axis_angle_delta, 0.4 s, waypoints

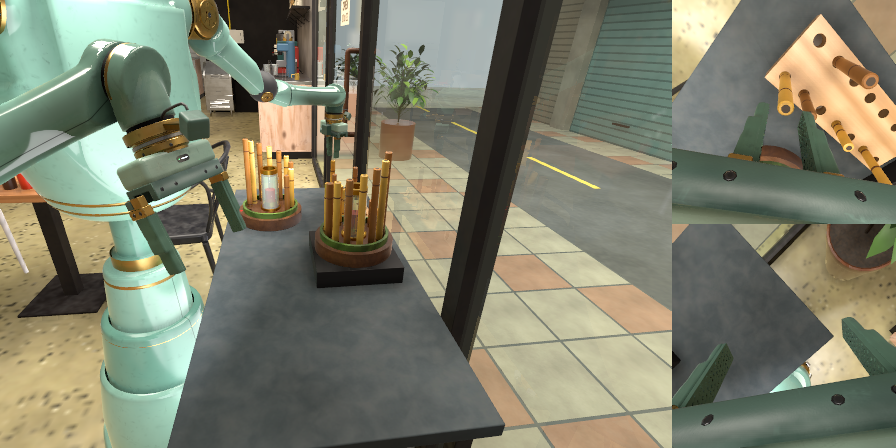R 417 -216 333, 40 0 -91, 0 -100 0, 110. L 193 747 187, 0 0 -100, 87 -49 0, 31. Base. Camera 721 -545 567, -33 84 -44, 93 38 3

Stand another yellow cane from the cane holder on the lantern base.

left position: 0.2 0.0 -1.5; rotation: 0.88 0.16 -0.44 0.2
base: 0.0 0.0 0.0
